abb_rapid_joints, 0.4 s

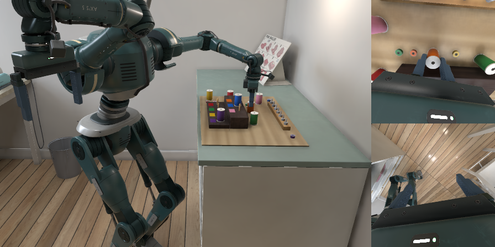R joints 122 -11 85 94 57 98 93, 340 -486 338, 0 0 -100, 0 -100 0, 110. L joints 73 90 -85 99 -92 79 -146, 362 511 56, 0 0 -100, 42 -91 0, 33. Torso joints 373. Base. Camera 934 -822 568, -54 74 -40, 81 59 0
T_ROB_R: MoveAbsJ [122.2,-10.6,84.6,94.2,57.3,98.0,92.5], vmax, fine, tool0;
T_ROB_R: g_MoveTo 110.0;
T_ROB_L: MoveAbsJ [73.2,90.1,-84.8,99.2,-91.8,78.7,-146.0], vmax, fine, tool0;
T_ROB_L: g_MoveTo 32.9;
Set_torso [372.7];
Set_base [0.0,0.0,0.0];

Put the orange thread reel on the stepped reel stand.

T_ROB_L: MoveAbsJ [77.3,93.6,-78.4,103.6,-89.4,88.8,-145.3], vmax, fine, tool0;
T_ROB_L: g_MoveTo 26.8;
Set_base [-0.1,0.2,0.0];
